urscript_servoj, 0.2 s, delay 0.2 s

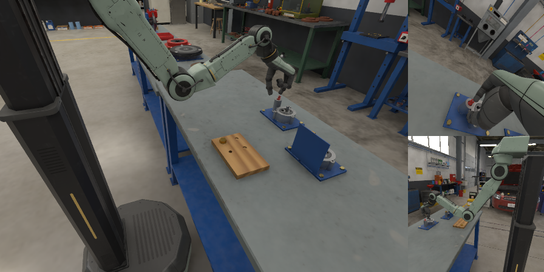R joints -2 26 94 -9 -83 13, 729 12 121, 0 0 -100, 98 -22 0, 14, tips 19 33 149, 20 80 150, 8 52 89, -14 49 80. Torso joints 731. Base. Camera 112 -688 518, 30 75 -60, 93 -36 1
servoj([-0.0388, 0.4461, 1.6387, -0.1601, -1.4562, 0.2277])
rq_move(224)
set_thumb([0.019, 0.033, 0.149])
set_index([0.020, 0.080, 0.150])
set_middle([0.008, 0.052, 0.089])
set_ring([-0.014, 0.049, 0.080])
set_torso([0.731])
set_base([0.000, 0.000, 0.0000])

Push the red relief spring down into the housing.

servoj([-0.0409, 0.4330, 1.6153, -0.1619, -1.4218, 0.2353])
set_index([0.020, 0.079, 0.150])
set_middle([0.007, 0.052, 0.089])
set_ring([-0.014, 0.049, 0.079])
set_base([0.000, 0.000, -0.0002])
